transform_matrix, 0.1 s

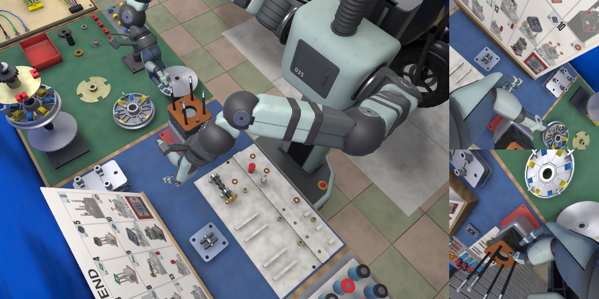R 475 -227 185, 7 99 -13, -1 -13 -99, 8, tips 12 26 104, 12 57 106, 5 36 62, -8 34 55. L 619 -29 214, 22 -85 -47, -27 -52 81, 81, tips 13 10 103, 18 -89 104, 3 -90 105, -10 -91 102. Base. Camera 744 301 880, -34 -35 -88, -76 65 4
right matrix: 0.998 -0.012 0.065 0.475 -0.066 -0.131 0.989 -0.227 -0.003 -0.991 -0.131 0.185; gripper: 0.008; thumb: 0.012 0.026 0.104; index: 0.012 0.057 0.106; middle: 0.005 0.036 0.062; ring: -0.008 0.034 0.055
left matrix: 0.937 -0.270 0.222 0.619 0.053 -0.517 -0.854 -0.029 0.346 0.812 -0.470 0.214; gripper: 0.081; thumb: 0.013 0.010 0.103; index: 0.018 -0.089 0.104; middle: 0.003 -0.090 0.105; ring: -0.010 -0.091 0.102
base: 0.000 0.000 0.000

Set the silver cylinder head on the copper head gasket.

right matrix: 0.998 -0.012 0.064 0.475 -0.065 -0.132 0.989 -0.227 -0.003 -0.991 -0.132 0.186; gripper: 0.006; index: 0.012 0.053 0.105
left matrix: 0.937 -0.270 0.222 0.619 0.054 -0.517 -0.854 -0.029 0.346 0.812 -0.470 0.214; ring: -0.010 -0.090 0.102
